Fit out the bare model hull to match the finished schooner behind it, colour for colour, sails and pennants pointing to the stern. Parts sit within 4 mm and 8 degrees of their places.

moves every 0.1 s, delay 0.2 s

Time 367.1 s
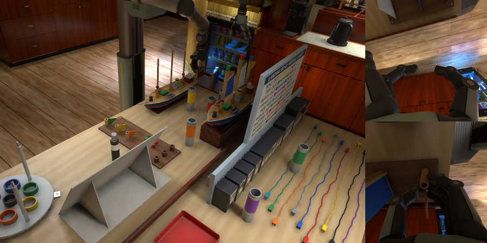C535 R541701703500600500420500560000t500489644i523510646m500506645r477506645e508588652 L603644725500600499444500583032t500526629i523397629m500476631r477397629e567546786

R499479500
R498485500
R498492500
hold
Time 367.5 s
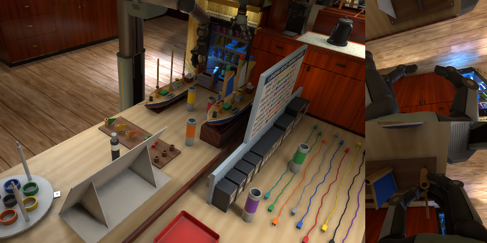C535 R541692704500600500420500560000t500489644i523510646m500506645r477506646e508582650 L603644725500600499444500583032t500526629i523397629m500476631r477397629e567546786

hold
R495488491
R491475483501500500500
R488465476
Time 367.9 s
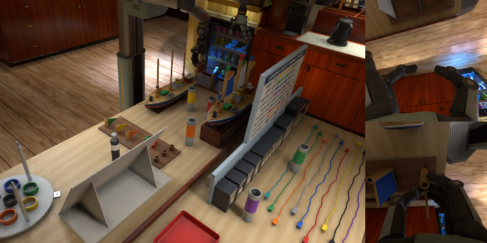C535 R540691703500600500420500560000t500489644i523510646m500506645r477506646e508581649 L603644725500600499444500583032t500526629i523397629m500476631r477397629e567546786

R485461473501501501500e485470469
R484458472t500508497i500492497m500497500
R485458471
R485459472501501501500
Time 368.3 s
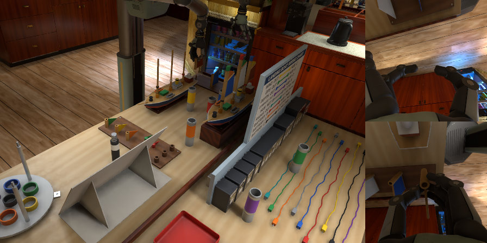C535 R535676693500600501420499561000t500489644i523510646m500506645r477506646e503571637 L603644724500600499444500583032t500526629i523397629m500476631r477397629e567546786

R485458472501501502500
R485457471
R485458471e472465482
R485458471501501501500e468460485
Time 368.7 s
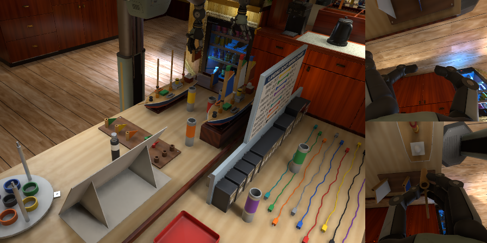C535 R530657680498600502421497561000t500489644i523510646m500506646r477506646e493559624 L603644725499600499444500583032t500526629i523397629m500476631r477397629e567546786

R485458472e467467485
R485459472e466470488
R485463473501501502500e467470492
R487476478e475482493
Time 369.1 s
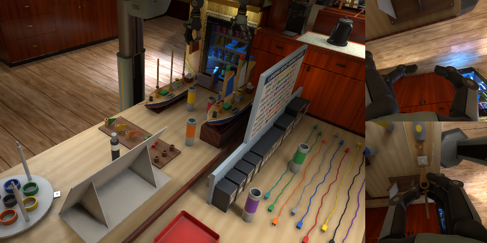C535 R524639667498600503421497562000t500489644i523510646m500506646r477506646e479543616 L603644725499600499444500583032t500526629i523397629m500476631r477397629e567546786

R491489483e485494493
R494498490
hold
hold
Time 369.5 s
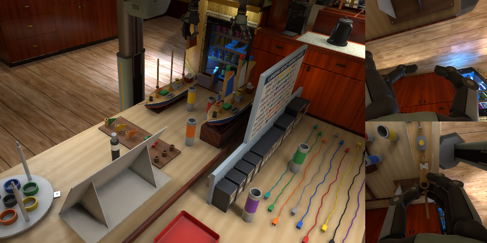C535 R519631658496600504422495562000t500489644i523510646m500506646r477506646e467535612 L603644724500600499444500583032t500526629i523397629m500476631r477397629e567546786

R499499501
hold
hold
R496500497499500500500
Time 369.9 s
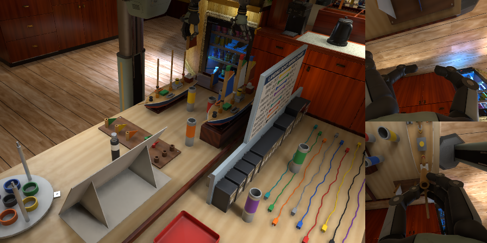C535 R519631658496600504422495562000t500489644i523510646m500506646r477506646e466535611 L603644724500600499444500583032t500526629i523397629m500476631r477397629e567546786

R493501494
R493501495499500501500i500491496m500497498r500497499
R494501496
R496501498499499500500
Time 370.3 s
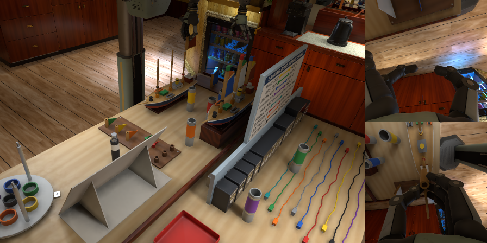C535 R518631657496600503422495562000t500489644i523510646m500506646r477506646e465535611 L603644724500600499444500583032t500526629i523397629m500476631r477397629e567546786

R497502499
R498503500
R498504500
R498504500
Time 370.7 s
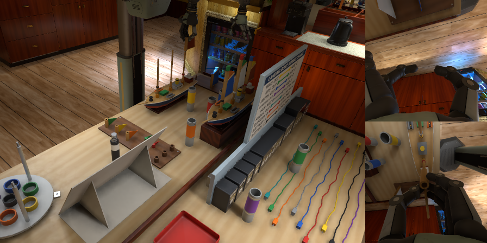C535 R517632656495600502422495562000t500489644i523509646m500506646r477507646e465535610 L603644724500600499444500583032t500526629i523397629m500476631r477397629e567546786

R498504500
R499503501
R499503501
hold
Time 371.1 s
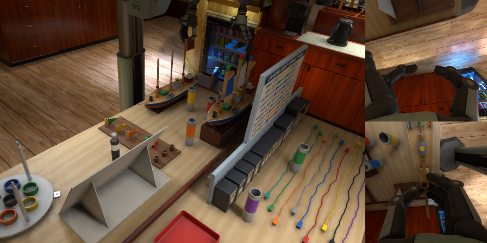C535 R516634655495600502422495562000t500489644i523509646m500506646r477507646e466536610 L603644724500600499444500583032t500526629i523397629m500476631r477397629e567546786

hold
hold
R498510500
R498521501500501500500
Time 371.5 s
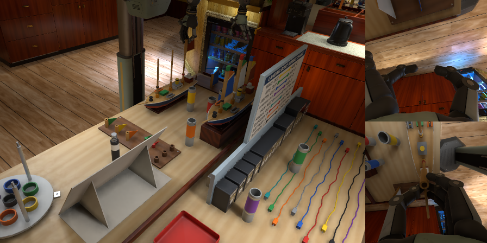C535 R517635656495600502422495562000t500489644i523509646m500506646r477507646e466537610 L603644724500600499444500583032t500526629i523397629m500476631r477397629e567546786

R499531501499501501500
R500536500e517519502
R499540501e518521504
R499539502499501500500
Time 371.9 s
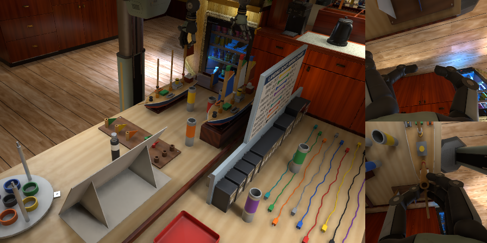C535 R517645656494600501422495563000t500489644i523509646m500506646r477506646e470542610 L603644724500600499444500583032t500526629i523397629m500476631r477397629e567546786

R498538502
R498535501499500500500
R499528500499500500500
R499519500499500500500i500491496m500498499
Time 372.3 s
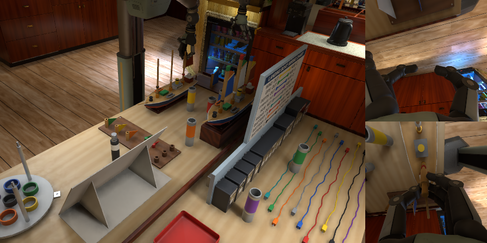C535 R517663656493600500423495563000t500489644i523509646m500506646r477506646e477551610 L603644724500600499444500583032t500526629i523397629m500476631r477397629e567546786

R499509500
hold
hold
R498499500t500506498i500493497r500498500
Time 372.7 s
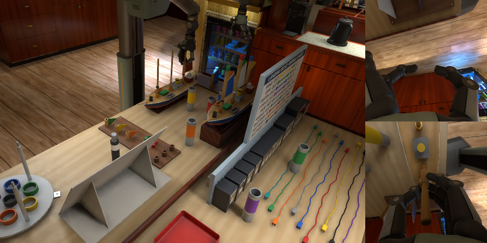C535 R517670656493600499423495563000t500489644i523509646m500506646r477506646e480557611 L603644724500600499444500583032t500526629i523397629m500476631r477397629e567546786

Rt500502499i500498499m500499500r500499500
Rt500499500i500501500m500501500r500501500
hold
Rt500499500i500501500m500501500r500501500
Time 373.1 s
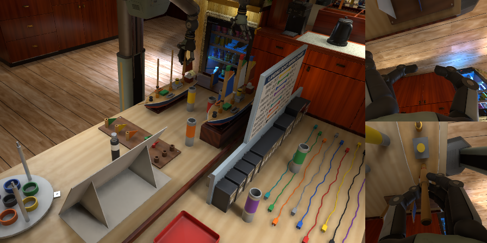C535 R517670656493600499423495563000t500489644i523510646m500506646r477507646e480557611 L603644724500600499444500583032t500526629i523397629m500476631r477397629e567546786

Rt500499500m500502500r500502500
Rt500497500i500503500m500503500r500504500
Rt500492500i500507500m500509500r500509500
Rt500489500i500510500m500512501r500512501
Rt500487500i500511500m500514501r500514501
Rt500491500m500511500
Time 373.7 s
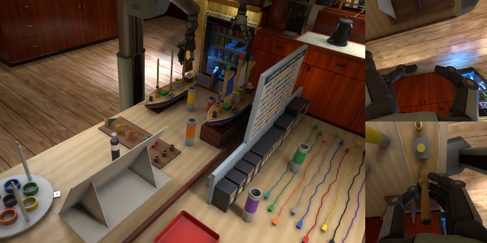C535 R517670656493600499423495563007t500485645i523514647m500510646r477511646e480557611 L603644724500600499444500583032t500526629i523397629m500476631r477397629e567546786

Rt500495500r500506500
Rm500503500
hold
R499498500
